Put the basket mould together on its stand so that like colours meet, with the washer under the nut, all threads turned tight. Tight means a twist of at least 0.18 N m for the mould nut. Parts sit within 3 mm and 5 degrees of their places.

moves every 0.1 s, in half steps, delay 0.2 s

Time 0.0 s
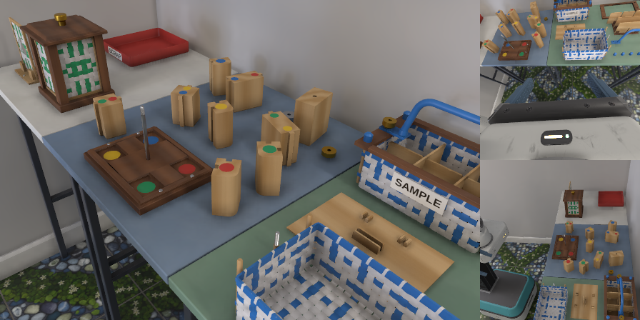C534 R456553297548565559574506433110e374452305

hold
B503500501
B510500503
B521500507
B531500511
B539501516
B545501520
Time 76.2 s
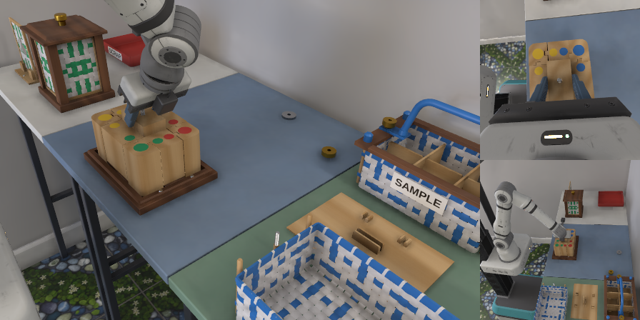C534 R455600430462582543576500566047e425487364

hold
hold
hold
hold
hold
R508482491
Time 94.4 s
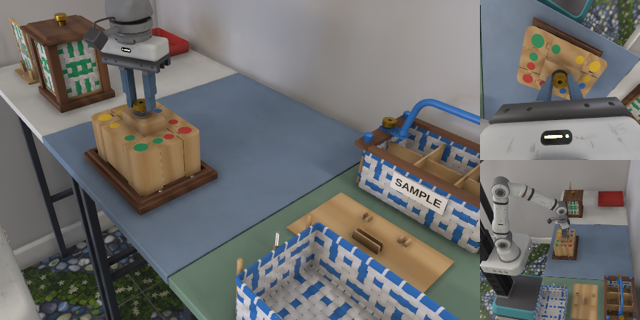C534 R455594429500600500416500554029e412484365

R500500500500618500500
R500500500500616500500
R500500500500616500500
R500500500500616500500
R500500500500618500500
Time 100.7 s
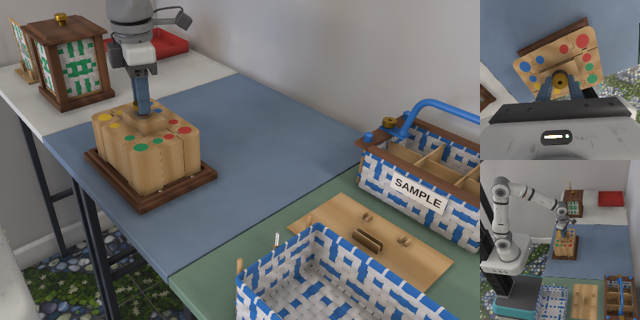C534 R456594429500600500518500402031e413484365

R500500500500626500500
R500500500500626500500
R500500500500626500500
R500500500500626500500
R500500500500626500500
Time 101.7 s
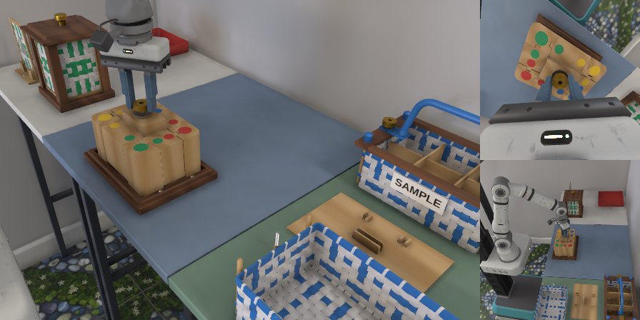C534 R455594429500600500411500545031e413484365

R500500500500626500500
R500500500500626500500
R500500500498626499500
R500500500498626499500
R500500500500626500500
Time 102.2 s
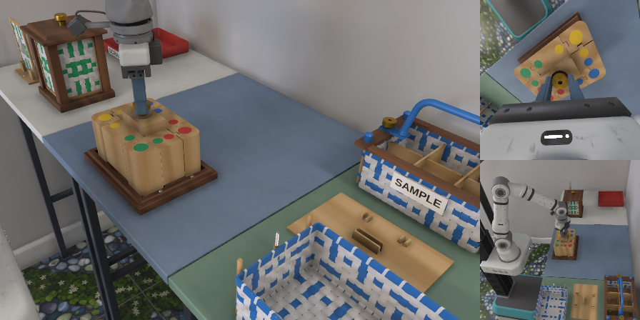C534 R455594429500600500501500600031e412484365

R500500500500626500500
R500500500500626500500
R500500500500626500500
R500500500500626500505
R500500500500626500500
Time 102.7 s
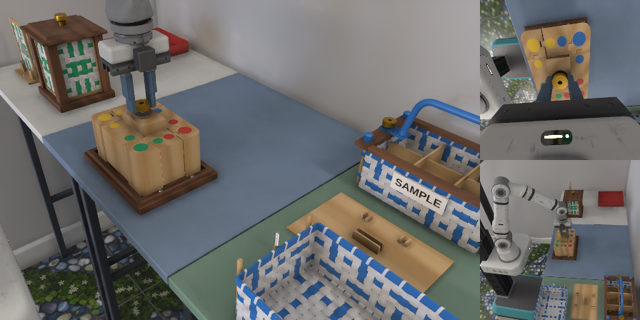C534 R455594429500600500590501544029e413484365

R500500500500618500500
R500500500500578500500
hold
hold
hold
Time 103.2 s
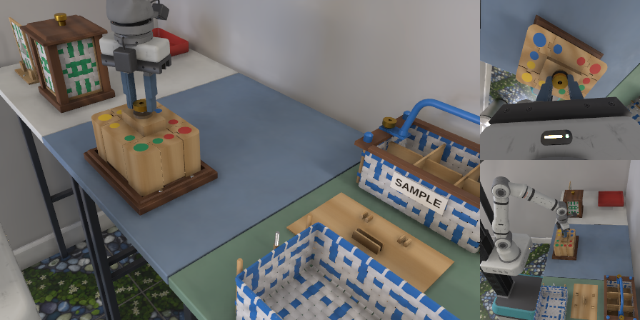C534 R455594429499600500595500468029e413484365

hold
hold
R500500500500500500510
R500500500500500500508
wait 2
R500498500500474500500
R500498500500426500500
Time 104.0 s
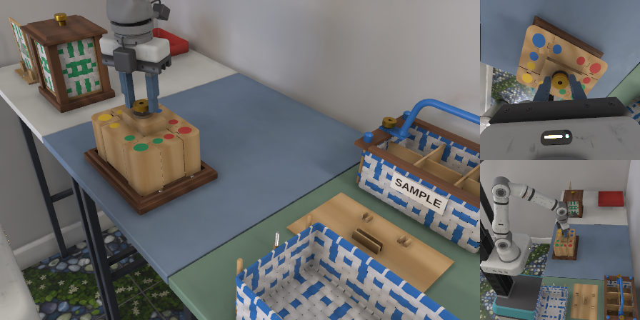C534 R455595429499600500595500468037e413484365

R498500499500390500500
R498500499500376500500
R498500499500374500500
R500498500500374500500
R500500500500374500500
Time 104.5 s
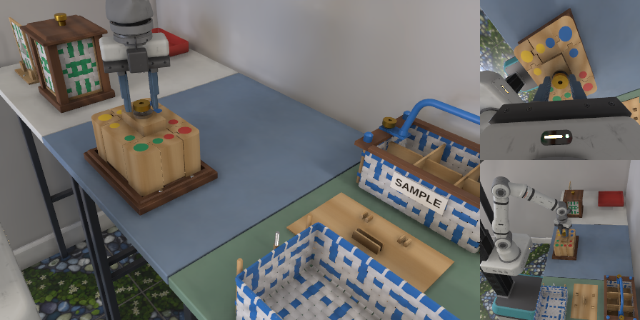C534 R455594429500600500585500552037e413484365

R500500500500374500500
R500500500500376500500
R500500500500376500500
R501500498500374500500
R501500498500374500500
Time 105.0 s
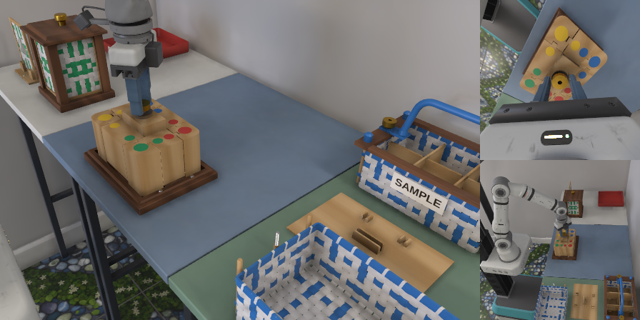C534 R455594429500600500492500600037e412484365

R500498500500374500500
R500498500500374500500
R500500500498374499500
R501500498498374499500
R500500500500374500500
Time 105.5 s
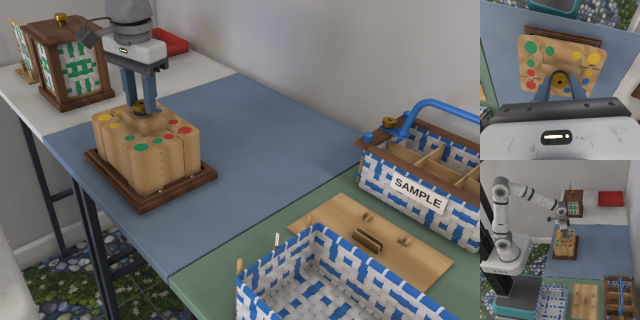C534 R455594429500600500407500537037e412484365

R500500500500376500500
R500500500500376500500
R500500500500374500500
R502500501500374500500
R502500501500374500500
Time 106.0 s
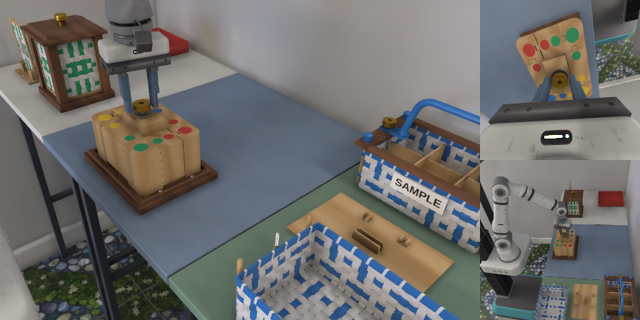C534 R455594429500600500425500434037e412484365

R500500500498374499500
R500498500500374500500
R500498500500374500500
R500500500500374500500
R497500501500402500488
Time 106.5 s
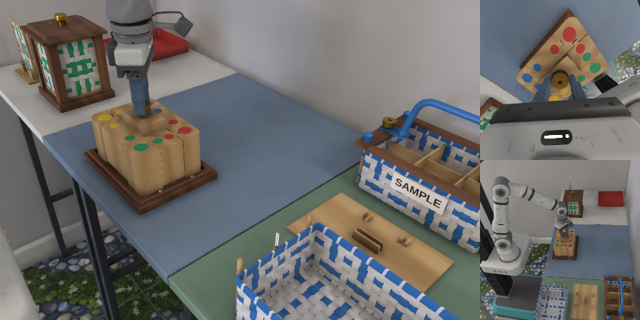C534 R456594429500600500526500404037e413484365

R499500502500448500500
R500500500
hold
hold
R500500500500500500493
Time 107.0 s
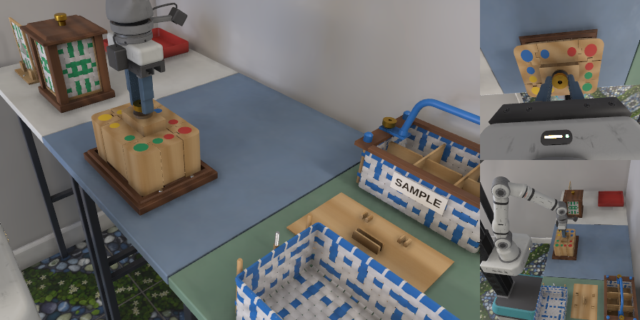C534 R455594429500600500566500425031e413484365

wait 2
R500500500500550500504
R500500500500600500500
R500500500500624500500
R500500500500624500500
R500500500500626500500
R500500500500626500500
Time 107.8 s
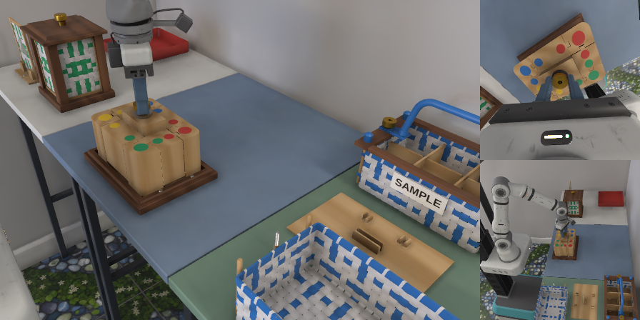C534 R456594429500600500506500400031e413484365

R500500500500626500500
R500500500501626498500
R500500500501626498500
R500500500500626500500
R500500500500626500500
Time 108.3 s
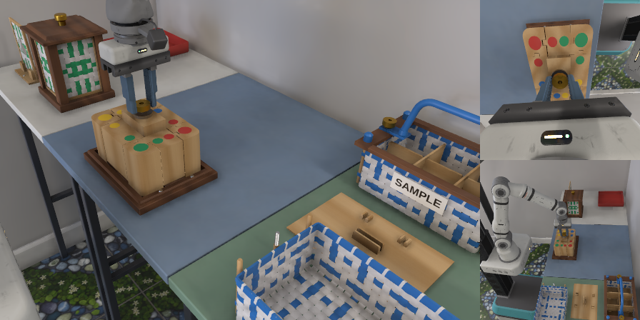C534 R455594429500600500413500450031e412484365

R500500500500626500500
R500500500500626500500
R500500500500626500500
R500500500500626500500
R500500500500626500500
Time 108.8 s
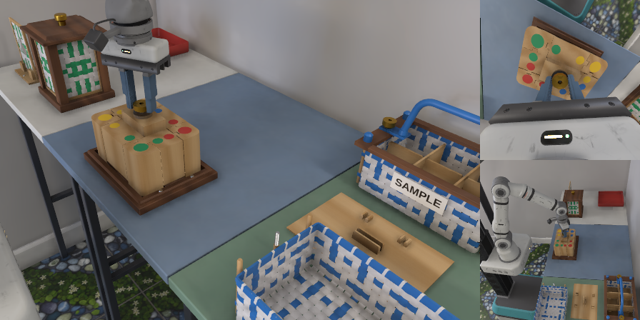C534 R455595429500600499417500555031e413484365

R500500500501626498500
R500500500501626498500
R500500500500624500500
R499500502500624500500
R499500502500626500500
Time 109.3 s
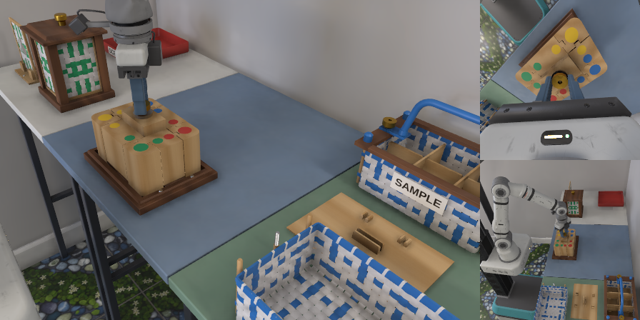C534 R455595429500600500512500599031e413484365

R499500502500626500505
R499500502502626501500
R499500502501626498500
R499500502501626498500
R499500502500618500500
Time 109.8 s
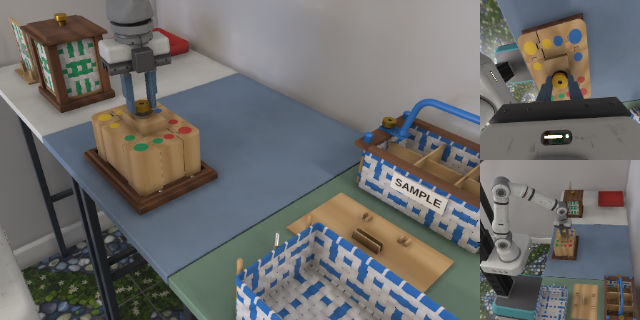C534 R455595429500600500594501534029e413484365

R499500502502576501500
R499500502500532500500
hold
hold
R499500502502498501510
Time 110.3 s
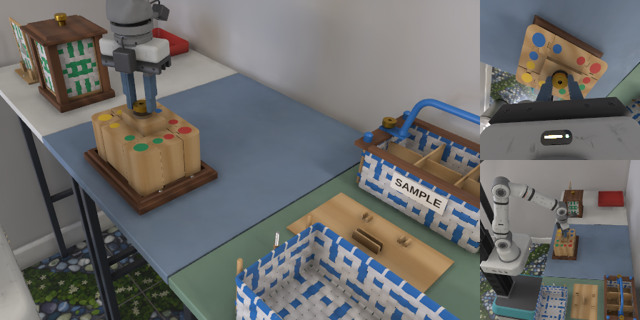C534 R455595429500600499594500467029e413484365

R499500502502498501508
hold
R500500500500500500500
R500500500500492500500
R500500500500450500500
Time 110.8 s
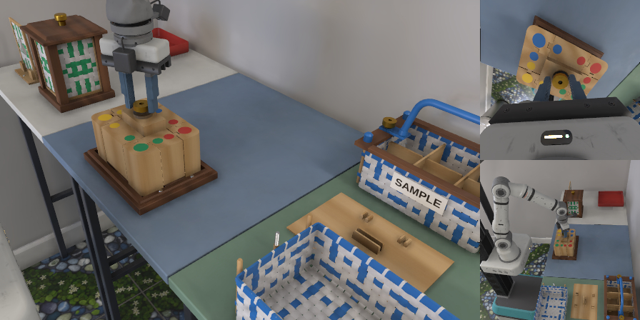C534 R455595429499600500595501467037e413484365

R500500500500406500500
R500498500500380500500
R498498499500374500500
R498500499500374500500
R499500497500374500500
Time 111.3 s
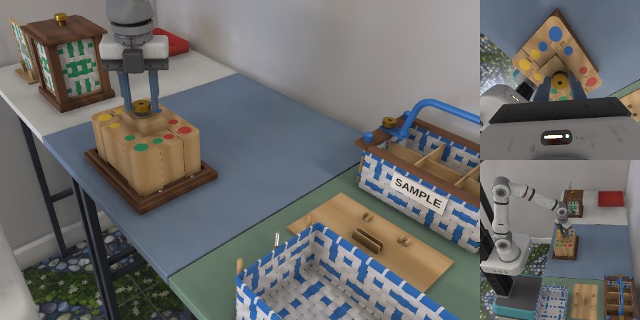C534 R455595429500600500595500532037e413484365

R500500500500374500500
R500500500500374500500
R500500500500376500500
R501500498500376500500
R501498498500374500500
